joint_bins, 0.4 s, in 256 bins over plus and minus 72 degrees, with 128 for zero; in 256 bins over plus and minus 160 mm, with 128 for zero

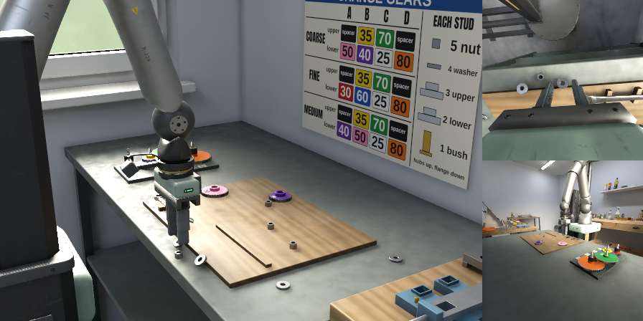R joints 76 22 -11 142 12 18 -8, 63 -313 27, 0 1 -100, 100 1 0, 37. Torso joints 513. Base. Camera -875 54 506, 84 -45 -32, -48 -88 -1

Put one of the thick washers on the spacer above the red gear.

129 131 130 128 129 125 127 85 128 128 128 128
